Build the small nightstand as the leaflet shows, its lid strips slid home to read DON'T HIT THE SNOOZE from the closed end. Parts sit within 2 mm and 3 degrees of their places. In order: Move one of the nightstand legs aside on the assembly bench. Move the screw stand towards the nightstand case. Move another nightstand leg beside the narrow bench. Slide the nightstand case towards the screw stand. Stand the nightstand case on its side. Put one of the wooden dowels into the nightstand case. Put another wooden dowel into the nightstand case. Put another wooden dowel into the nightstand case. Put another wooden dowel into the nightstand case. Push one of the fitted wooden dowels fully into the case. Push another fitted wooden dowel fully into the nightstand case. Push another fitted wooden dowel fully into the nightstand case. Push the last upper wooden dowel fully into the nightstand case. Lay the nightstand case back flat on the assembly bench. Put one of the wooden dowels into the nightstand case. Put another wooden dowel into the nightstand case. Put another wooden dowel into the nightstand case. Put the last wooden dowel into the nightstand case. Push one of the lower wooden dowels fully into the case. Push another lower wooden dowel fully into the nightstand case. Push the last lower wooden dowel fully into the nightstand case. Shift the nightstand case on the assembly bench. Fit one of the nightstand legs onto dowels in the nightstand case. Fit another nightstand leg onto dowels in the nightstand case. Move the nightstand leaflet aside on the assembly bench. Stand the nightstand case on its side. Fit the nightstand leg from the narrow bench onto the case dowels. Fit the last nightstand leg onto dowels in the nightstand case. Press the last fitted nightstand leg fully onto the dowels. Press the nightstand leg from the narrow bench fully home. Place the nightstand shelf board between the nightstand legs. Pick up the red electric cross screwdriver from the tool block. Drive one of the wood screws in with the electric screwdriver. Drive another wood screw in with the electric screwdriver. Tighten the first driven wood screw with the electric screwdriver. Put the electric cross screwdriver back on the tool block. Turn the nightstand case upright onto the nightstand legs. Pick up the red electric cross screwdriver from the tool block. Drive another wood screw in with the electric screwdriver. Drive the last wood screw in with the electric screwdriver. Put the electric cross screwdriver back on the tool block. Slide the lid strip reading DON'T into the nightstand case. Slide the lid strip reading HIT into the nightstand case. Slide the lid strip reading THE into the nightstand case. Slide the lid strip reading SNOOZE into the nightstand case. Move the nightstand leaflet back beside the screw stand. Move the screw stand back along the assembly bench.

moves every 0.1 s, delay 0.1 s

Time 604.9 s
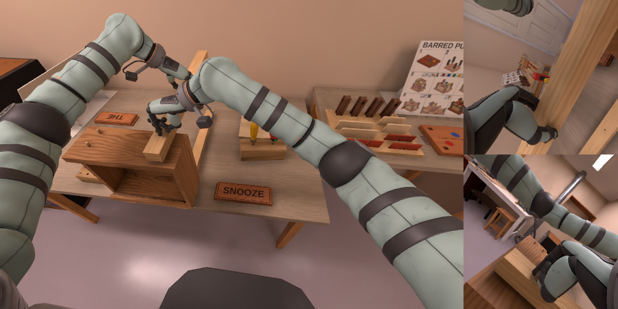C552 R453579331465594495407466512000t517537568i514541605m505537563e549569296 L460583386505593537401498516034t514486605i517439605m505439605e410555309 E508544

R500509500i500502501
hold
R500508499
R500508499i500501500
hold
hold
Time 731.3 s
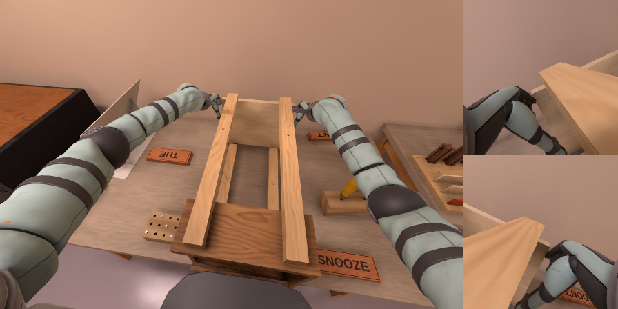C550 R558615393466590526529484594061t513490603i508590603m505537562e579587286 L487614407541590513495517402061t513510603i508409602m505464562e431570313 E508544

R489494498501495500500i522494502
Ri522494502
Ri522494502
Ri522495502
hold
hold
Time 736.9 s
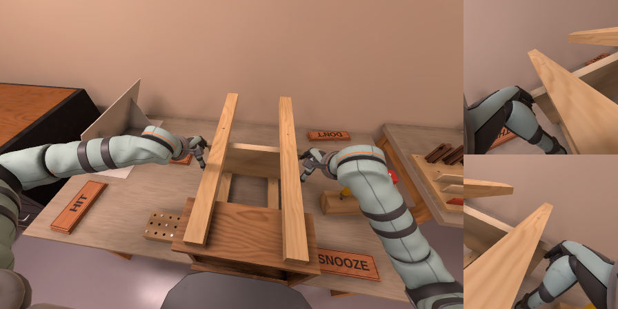C550 R548611329465593511530500595060t513490603i508589603m505537562e595611253 L478612343540592500497501400062t513510603i508408602m505464562e389568294 E508544

Ri519481505 Li521515505
Li521515505
Li521515505
hold
Li520516505
hold
hold
Ri519480505 Li520515504
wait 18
R487497493 L511498488
R486497488 L510498483
R486497486 L510498481
R486497486 L510498480499507499500
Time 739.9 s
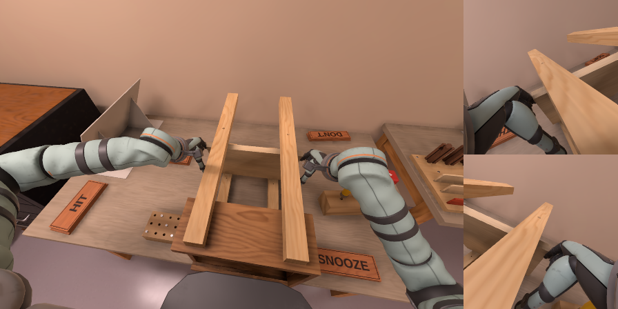C550 R548611327465593511531500595060t513490603i508589603m505537562e595611251 L477612340540592500497501400061t513510603i508409602m505464562e388568293 E508544

R486498486500492502500 L510498481i521514504
R487498487 L510498483i521514504
R487497491 L510498486i521514504
R487497494 L510499488i521514504
R487498495 L511499491i521514504
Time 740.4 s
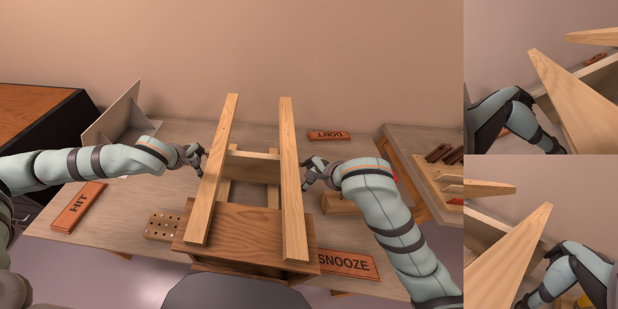C550 R547610322465593511531500595060t513490603i508589603m505537562e596612249 L477611335540592500497501400061t513510603i508409602m505464562e386568292 E508544

Li521514504
Li521514504
Li521514504
Li521514504
Ri519479505 Li521514504
Li521514504
Li521514504
Li521514504
Li521514504
Li521514504
Li521514504
Li521514504
Li521514504
Li521514504
Li521514504
Li521514504
Li521514504
Li521514504
Li521514504
Li521514504
R488497499 Li521514504
R488497502 L512498497i521514504
R489497506 L512497501i521514504
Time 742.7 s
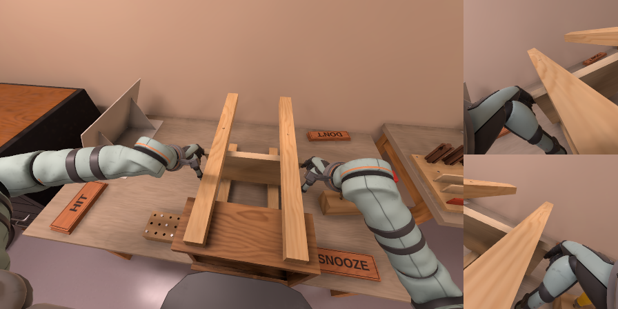C550 R547610322465593511531500595060t513490603i508589603m505537562e596612248 L476612334540592500497501400061t513510603i508409602m505464562e386568292 E508544

R489496507501492502500 L512497503i521514504
R488496506 L512497502i521514504
R488497504 L512498500
R488498502 L512498498i521513504
L511499496
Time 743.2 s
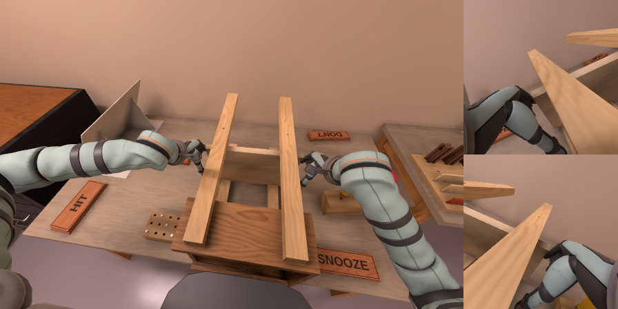C550 R547610326465593511531500595060t513490603i508588603m505537562e595611251 L477611338540592500497501400061t513510603i508409602m505464562e387568293 E508544

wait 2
Ri519480505
Li521513504
Li521513504
Ri519481505 Li521513504
Li521513504
Li521513504
Li521513504
Ri519483504 Li521513504
Ri519484504 Li521513504
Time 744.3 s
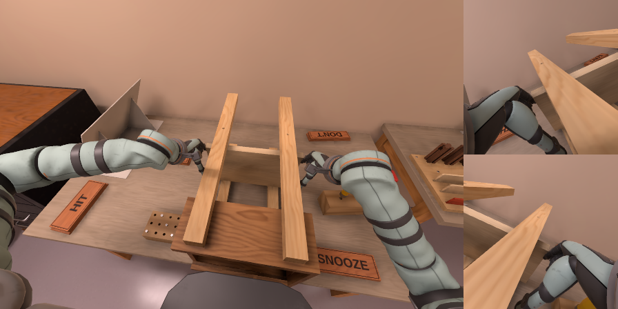C550 R548610326465593512531500595059t513490603i509586604m505537562e595611251 L477610339540592500497501400061t513510603i508409602m505464562e387568293 E508544

Li521513504
Ri519483504 Li521513504
Ri519483505 Li521513504
Li521513504
Li521513504
Li521513504
Li521513504
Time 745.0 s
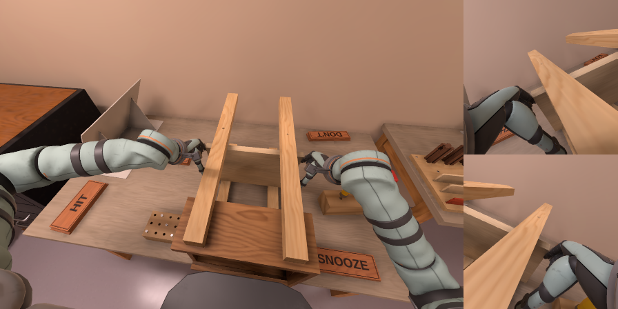C550 R547610326465593512531500595060t513490603i508588603m505537562e595611251 L477610339540592500497501400061t513510603i508409602m505464562e387568293 E508544

Li521513504
Li521513504
Li521513504
Li521513504
Li521513504
Li521513504
Li521513504
Ri519484505 Li521513504
Li521513504
Li521513504
Li521513504
R486499499 L510500495i521513504
R486499503i520485504 L510500499i521513504
R486498507 L511499503i521513504
R487499509 L511500506i521513504
R487499510 L511500506i521513504
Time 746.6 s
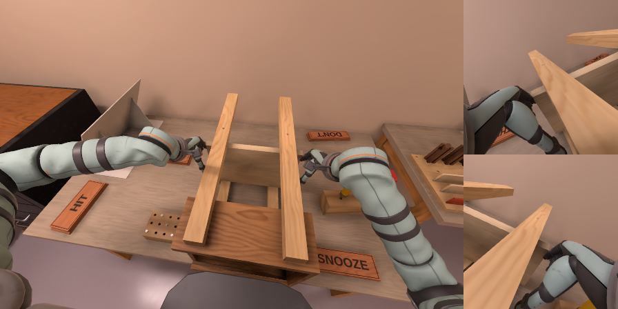C550 R548610328465593512531500595059t513490603i509586604m505537562e595611253 L477610341540592500497501400061t513510603i508409602m505464562e388568294 E508544

R488500510i520487504 L512501505i521513504
R488500509 L512502505i521512504
R488501508i520488504 L512502504
R488501506 L511502502
R487500504 L511502500
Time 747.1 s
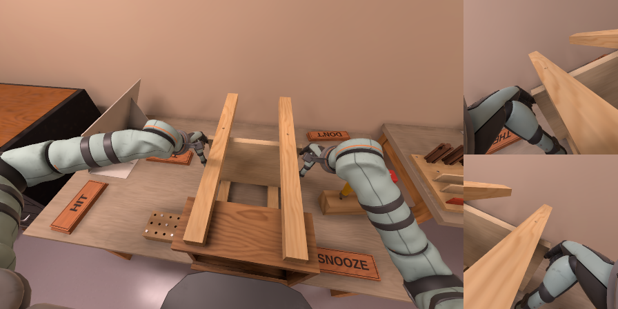C549 R548610334465593512530499595061t513490603i508590603m505537562e594610256 L478610347540592500497502400061t513510603i508409602m505464562e390568296 E508544

R487500503i520484505 L511503499
R487501502
R487500500 L510502496
Ri520481505 Li521512504
Ri520480506 Li521512504
